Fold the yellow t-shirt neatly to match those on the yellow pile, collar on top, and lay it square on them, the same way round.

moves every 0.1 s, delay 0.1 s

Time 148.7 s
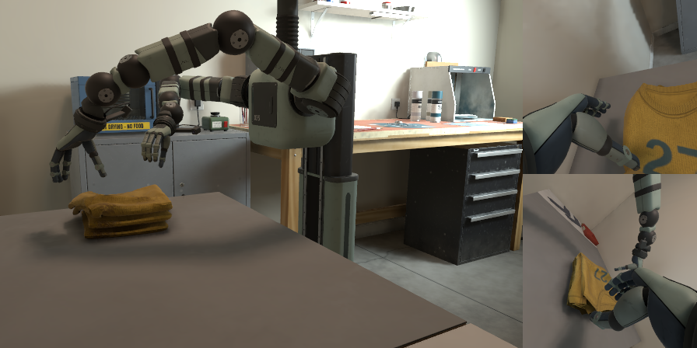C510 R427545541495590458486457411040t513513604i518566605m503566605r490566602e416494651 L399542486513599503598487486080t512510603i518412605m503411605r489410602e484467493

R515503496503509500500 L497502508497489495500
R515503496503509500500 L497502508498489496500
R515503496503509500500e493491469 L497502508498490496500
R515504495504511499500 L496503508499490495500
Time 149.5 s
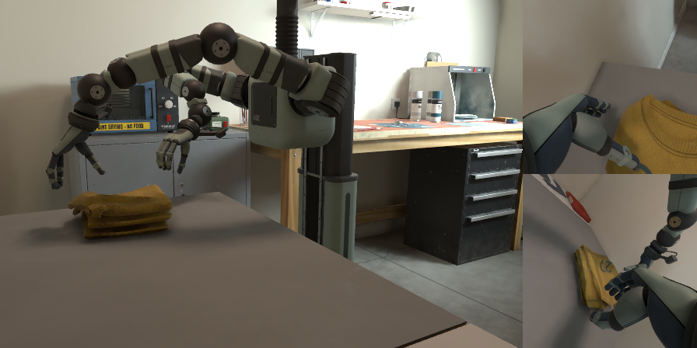C510 R439549537486594470458467416040t513513604i518566605m503566605r490566602e413478617 L394545493526596506594473520080t512510603i518412605m503411605r489410602e475471506

R512509492505513497500 L495507508501490496500
R510510493505514497500e543479440 L496508507501490496500
R508510495504514498500e543483451 L496509506501490496500
R506510496503510498500e531492469 L498509505500492497500
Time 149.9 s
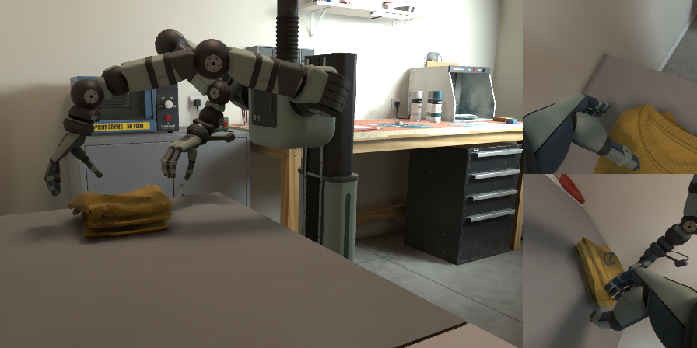C510 R443553534484597479441474423040t513513604i518566605m503566605r490566602e430464585 L391549496530594512588467534080t512510603i518412605m503411605r489410602e470479512

R505511496502506499500e516500481 L500509504500496499500
R504511497501504499500e509507486 L501509503
R503511498501503499500e503507491 L501510503500499499500
R502511498501503499500 L502511503500498499500
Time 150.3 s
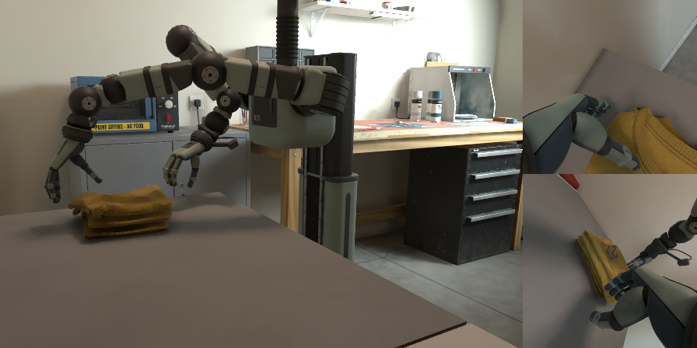C510 R445558532484597484434477428040t513513604i518566605m503566605r490566602e441463574 L391553497532594514585465539080t512510603i518412605m503411605r489410602e468486515

R502512499501503499500 L502511502
R502508500 L503507501
L503502501500500500500
L502499500
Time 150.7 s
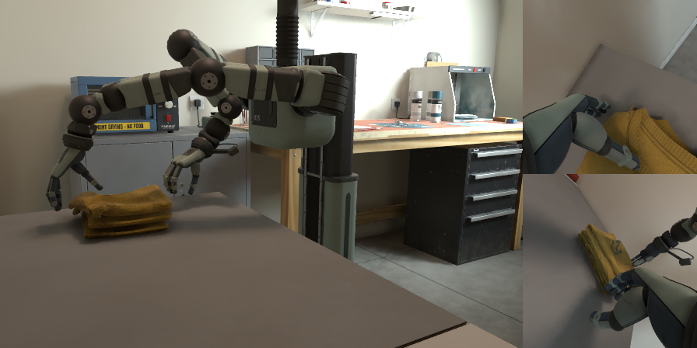C510 R445562531485598485431479430040t513513604i518566605m503566605r490566602e442467571 L390557498532593515585464540080t512510603i518412605m503411605r489410602e467489516

hold
hold
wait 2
L503499501
R501500502 L503499500
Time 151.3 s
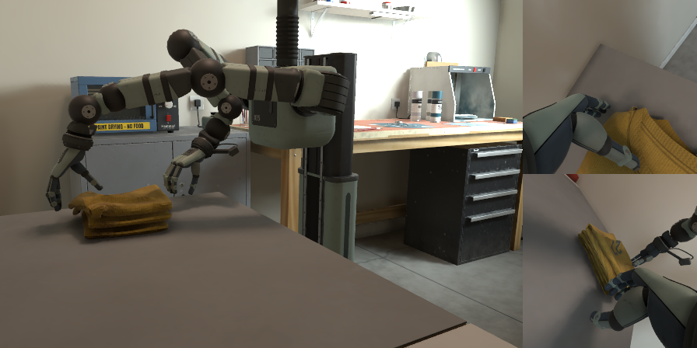C510 R445562531485598485431479430040t513513604i518566605m503566605r490566602e442467571 L390557498532593515584464540080t512510603i518412605m503411605r489410602e467490516

hold
hold
hold
R500500500 L504501502
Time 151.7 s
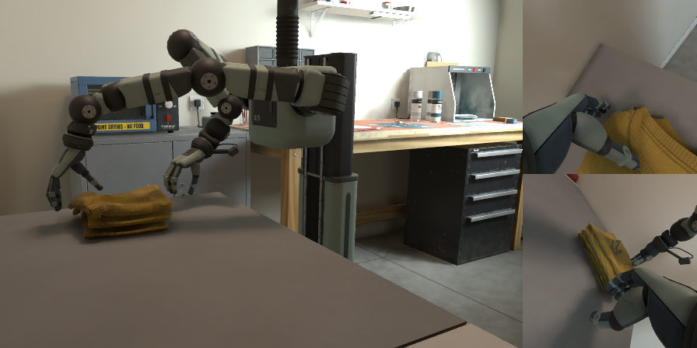C510 R445562532485598485431479430040t513513604i518566605m503566605r490566602e442467571 L391557498532593515584464540080t512510603i518412605m503411605r489410602e467489516

R499502499 L505502503
R499503499 L504502504
R499503499 L504503504
R498503499500500499500 L505503504
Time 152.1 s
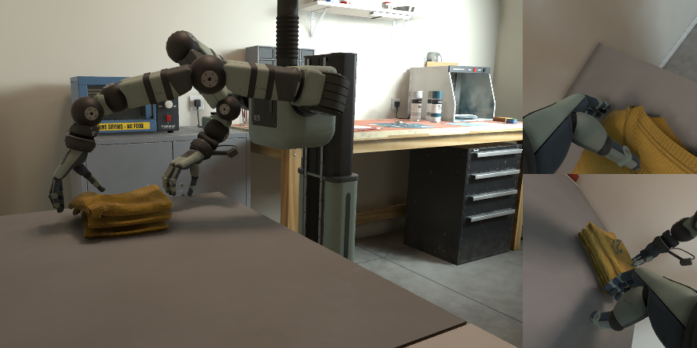C510 R444563531485598485432479430040t513513604i518566605m503566605r490566602e442467571 L392558499532593515584464540080t512510603i518412605m503411605r489410602e467488515

R498502499 L505502504
R498501499 L505501504
R498501499 L506500504501499500500
R498500499 L506499503
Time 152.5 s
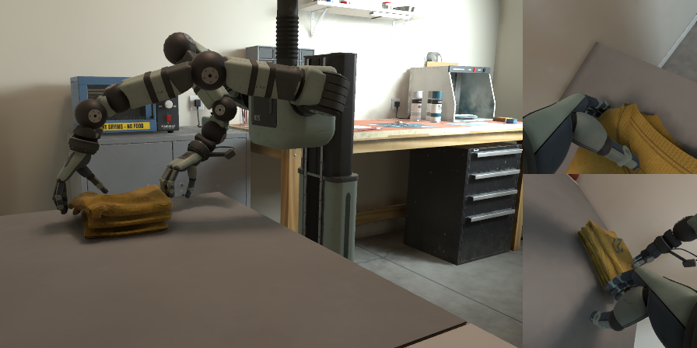C510 R443565530486598485431480430040t513513604i518566605m503566605r490566602e440468572 L393560500532593515584464540080t512510603i518412605m503411605r489410602e468486515

R498499498 L506499503500500500500
R498499498 L506498503
R498498499 L506497504
R498498499 L506497504
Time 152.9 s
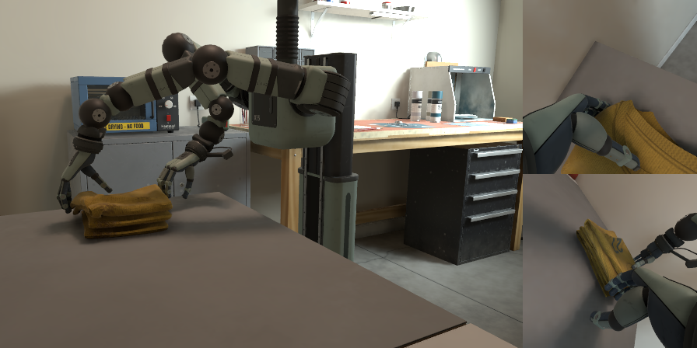C510 R441565529486598485431480430040t513513604i518566605m503566605r490566602e438469573 L395559501532593516584464540080t512510603i518412605m503411605r489410602e469482514

R498497499 L506497503
R498497499 L506497502
R499498499 L505496502
R499498499 L505496503
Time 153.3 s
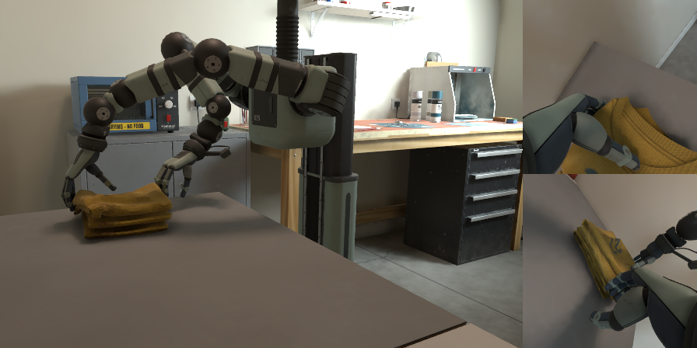C510 R440564529486598485431480430040t513513604i518566605m503566605r490566602e437468575 L397559503532593516584464540080t512510603i518412605m503411605r489410602e470479513

R498498499 L506497503
R498498499 L506497503
R499498499 L505496503
R499498499 L506496503
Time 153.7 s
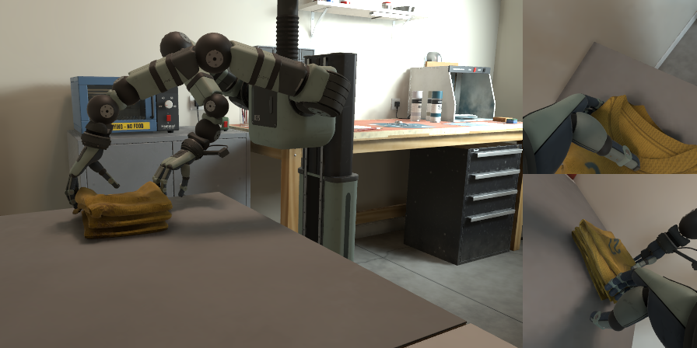C510 R439563528486598485431480430040t513513604i518566605m503566605r490566602e436467576 L399557504532593516584464540080t512510603i518412605m503410605r489410602e471476512

R499498499 L506496502
R499497500 L506497502
R499497500r500501500 L506497502
R499498500 L506497503i500498499
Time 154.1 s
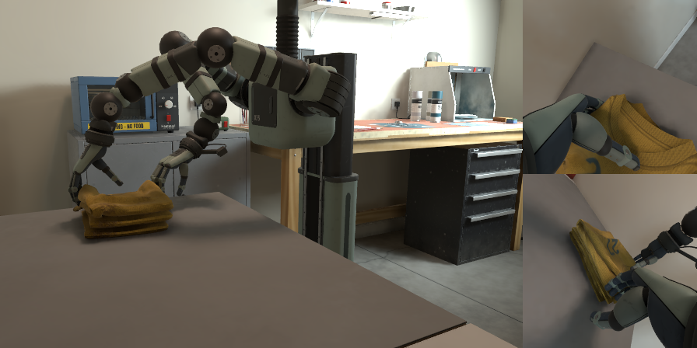C510 R438562527486598485431480430040t513513604i518566605m503566605r490565602e435467577 L401556504532593516584464540080t512510603i518412605m503409605r489410602e472473511

R499498499 L505497503
L504498501
Rm500501500 Li500497499m500503501
hold
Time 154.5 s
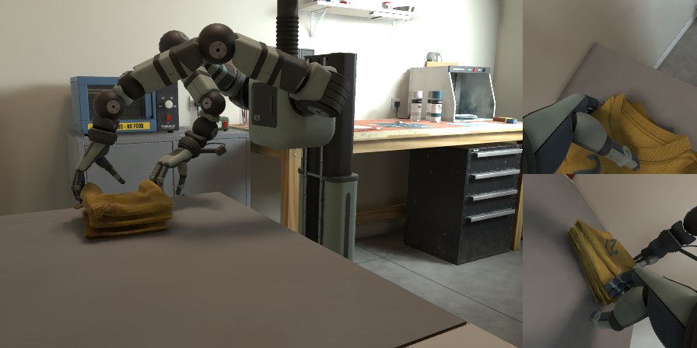C510 R437562527486598485431480430040t513513604i518566605m503565605r490566602e435466578 L402555505532593516584464540080t512510603i518413605m503409605r489410602e473471511

Lm500504501
Li500499500
Li500501501
R502499501 L501500501m500504501
R504499503 L499499500m500505501
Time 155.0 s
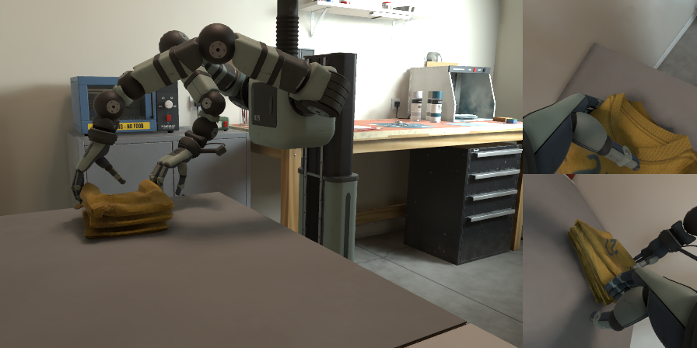C510 R437562527486598485431480430040t513513604i518566605m503565605r490566602e435466578 L402555505532593516584464540080t512510603i518411604m503409605r489410602e473471511

R507498504m500501500 L496498498
R509497505 L493496496
R509495505500501501500 L492494496m500501500
R509493505 L492493495m500498499
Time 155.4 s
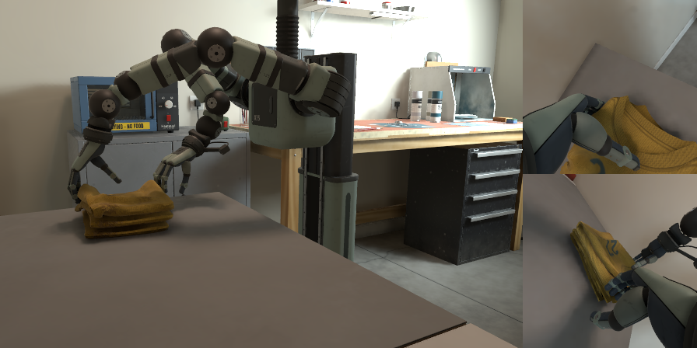C510 R440561529486598485431479430040t513513604i518566605m503566605r490566602e437466576 L399554504532593516584464540080t512510603i518413605m503413606r489410602e472473512

R509491505m500499500 L492492495m500497499
R508488504 L491490495
R506486504 L491488496
R504486503 L494488497
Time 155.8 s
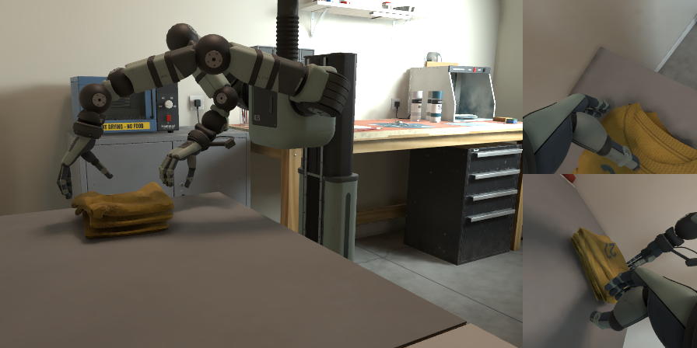C510 R443556530485598485431479431040t513513604i518566605m503566605r490566602e441462575 L395550501532593516584464540080t512511603i518413605m503411605r489410602e470477514

R502487501e495494510 L498488498
R501487500e494495511 L500488499
R500489500e496494510 L501488500
R500490500e497494508 L501489500
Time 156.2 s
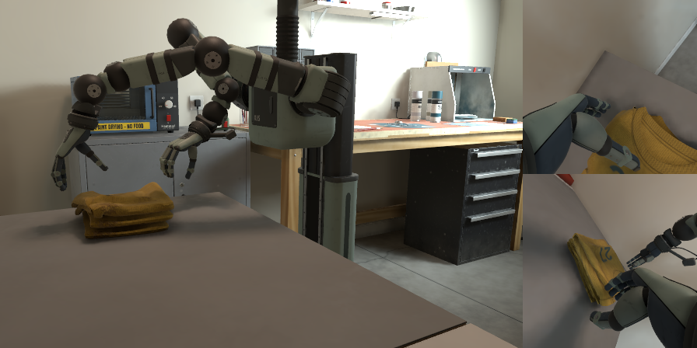C510 R444551531485598485431479431040t513513604i518566605m503565605r490566602e441458579 L393545500532593516584464540080t512511603i518413605m503411605r489410602e470478515

R500491500 L502491500
R500495500 L502494501
hold
hold
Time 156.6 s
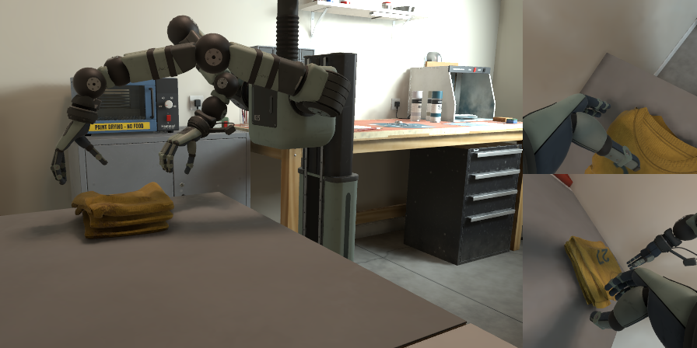C510 R443548530485598485431479431040t513513604i518566605m503565605r490566602e440456581 L393542500532593516584464540080t512511603i518413605m503411605r489410602e470476516

hold
R498498506499497500500 L506500500499500501500
R494497512499495501500 L511500502498500503500
R492496516499494501500 L513500503498500505500
R491495518499492501500 L514500504498500505500e512483486
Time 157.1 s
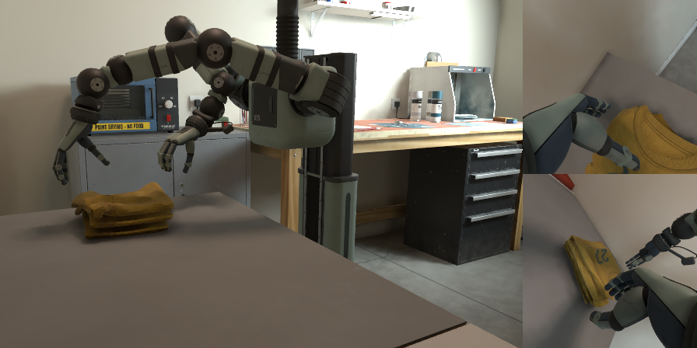C510 R441548533485598484434478428040t513513604i518566605m503565605r490566602e437455585 L395543500530594514585466541080t512511603i518413605m503411605r489410602e472472514

R489495518499491500500 L515500504497500505500e512485486
R487495519499490500500 L515501504497501506500
R487496520499490501500 L516503504497500507500
R487495520499489501500 L517504504497500507500
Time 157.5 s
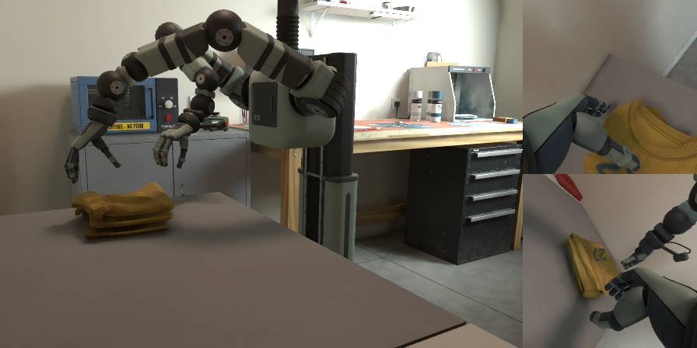C510 R436545540487597481444477420040t513513604i518566605m503565605r490566602e424458606 L401543502522597510588475541080t512511603i518413605m503411605r489410602e478463508

R487495519499489501500 L517504504496500508500
R486496518498488501500 L516504504496500508500
R486497517498488501500 L516506504497500507500
R485497516497488502500 L516510503498500506500
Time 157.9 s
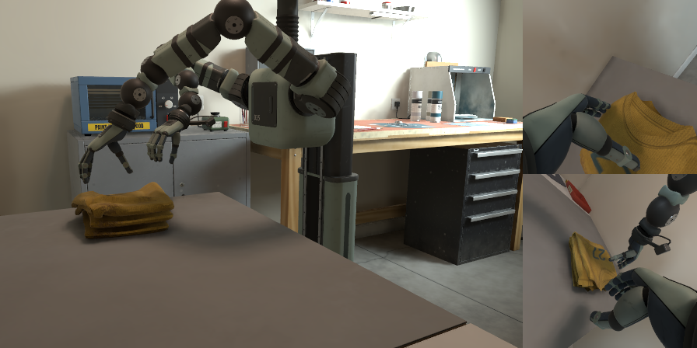C510 R430544549490597477458475413040t513513604i518566605m503565605r490566602e417472637 L407545503511599504590489543080t512511603i518413605m503411605r489410602e484457504

R486497513497488502500 L514511502498500506500
R486497512498489501500 L513512501498500505500
R487498510498490501500 L509512501498500504500
R489499509497490501500 L505511500499500503500
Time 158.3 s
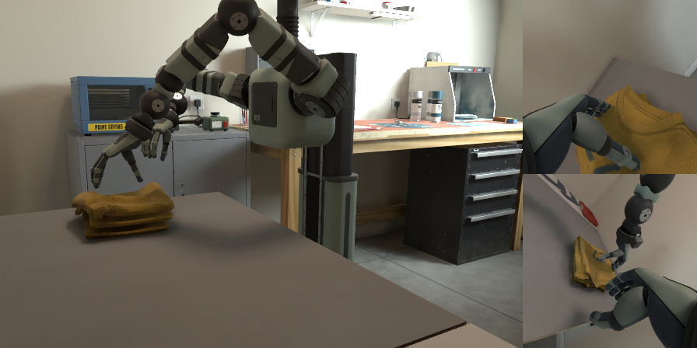C510 R423543555493596471474470408040t513513604i518566605m503565605r490566602e421484659 L413550505502600501590498543080t512511603i518413605m503411605r489410602e486456501

R490499508498491501500 L502510500
R490499506499492501500 L501508500
R492499504498493501500 L501507500
R495499503498495501500 L502505500
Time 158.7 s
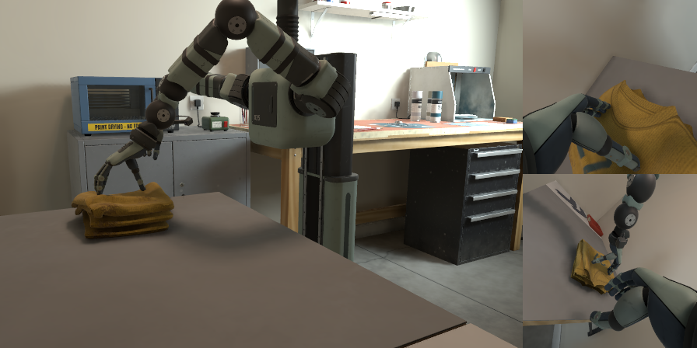C510 R418543558496594467488467406040t513513604i518566605m503565605r490566602e425488666 L414555505499600500590501543080t512511603i518413605m503411605r489410602e484458501

R497499502499497500500 L502503500
hold
hold
R502499499 L501499499
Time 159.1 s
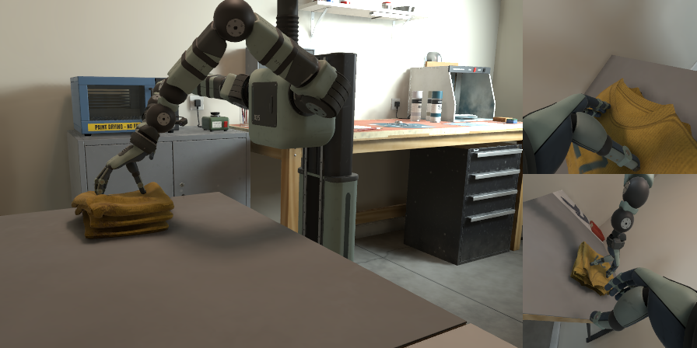C510 R416542559498594465493465407040t513513604i518566605m503565605r490566602e426490667 L414557505499600500590501543080t512511603i518413605m503410605r489410602e484459501

hold
L501500500
L502501500
L502502500
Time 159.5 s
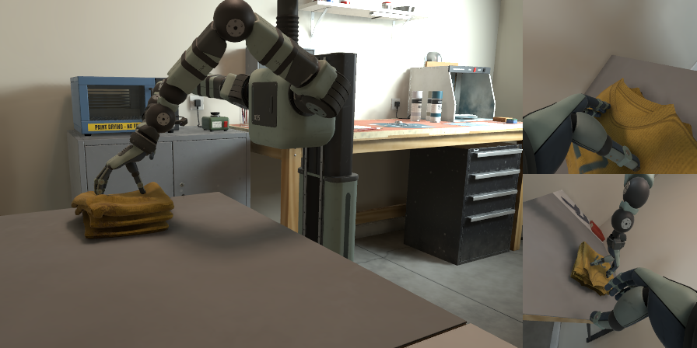C510 R416542559498594465493465407040t513513604i518566605m503565605r490566602e426489667 L413557505499600500590501543080t512511603i518413605m503410605r489410602e484459501

hold
L501501499
L501501499
hold
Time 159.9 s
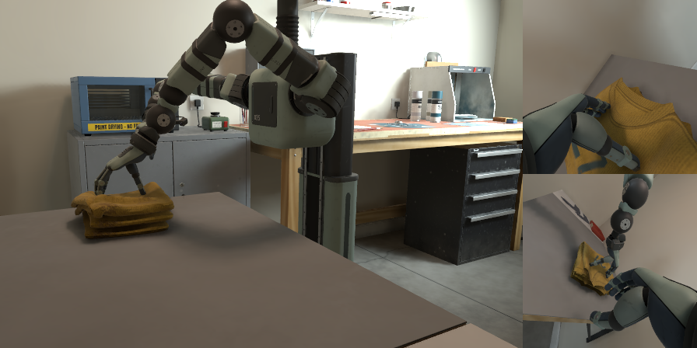C510 R416542559498594465493465407040t513513604i518566605m503565605r490566602e426489667 L414558505499600500590501543080t512511603i518413605m503410605r489410602e483460501

L501501500
Lr501500499
hold
Li500498499m500500501
L502501500
Li500497499r500501501
hold
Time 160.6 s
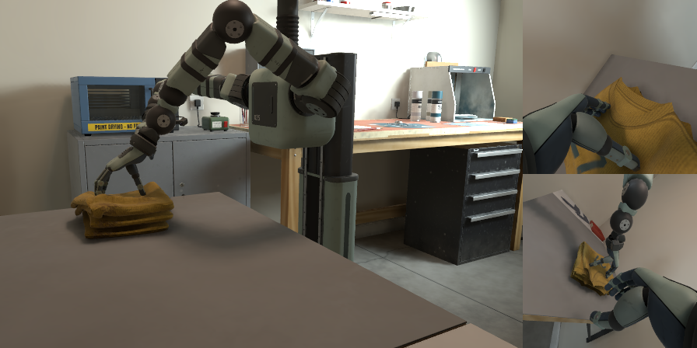C510 R416542559498594465493465407040t513513604i518566605m503565605r490566602e426489667 L413558505499600500590501543080t512510603i518413605m503410606r490409601e483460501

hold
Li500499500m500501500
Lr499501500
hold
Lm500501500
L502501500499500501500
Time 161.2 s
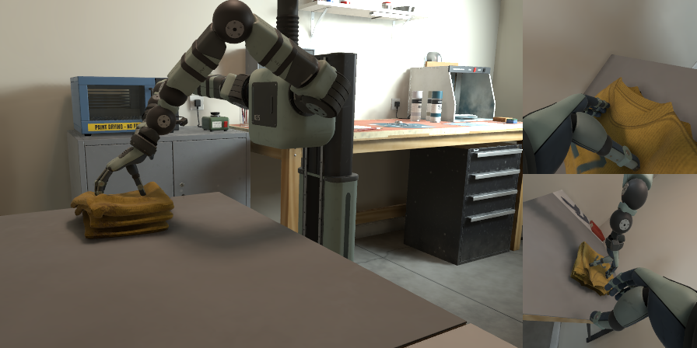C510 R416542559498594465493465407040t513513604i518566605m503565605r490566602e426489667 L414558505499600500590501543080t512510603i518410604m503410605r490410602e483460501

L502502500498500503500
L502502500498500504500
L502501500499500503500t501500500m500501500
hold
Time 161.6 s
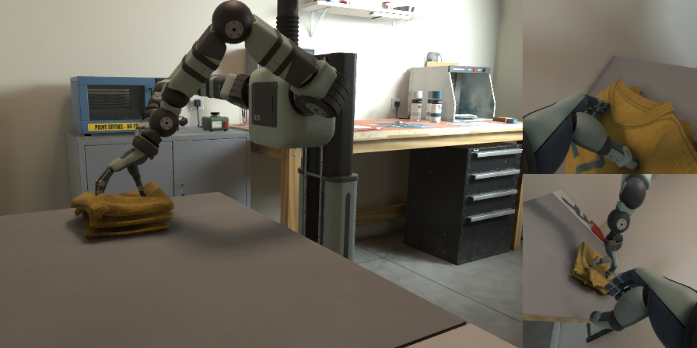C510 R416542559498594465493465407040t513513604i518566605m503565605r490566602e426489667 L414558505495600497590506543080t512511603i518411604m503410605r489410602e483460501

Lr500500501
hold
hold
Lr500501500
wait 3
Lt502499500
hold
